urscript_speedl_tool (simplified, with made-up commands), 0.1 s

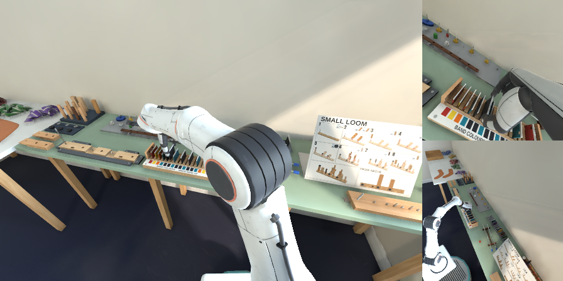R -195 546 628, -6 100 3, 25 -2 97, 36, tips 22 26 177, 22 103 178, 9 63 94, -14 59 84, -31 58 76. Camera 643, 0 62 78, 100 0 0

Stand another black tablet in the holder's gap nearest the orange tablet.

speedl(in_tool([-0.002, 0.008, 0.023, 0.00, 0.00, 0.00]), a=5)
rq_move(217)
set_thumb([0.000, 0.000, 0.000])
set_index([0.000, 0.000, 0.000])
set_middle([0.000, 0.000, 0.000])
set_ring([0.000, 0.000, 0.000])
set_little([0.000, 0.000, 0.000])
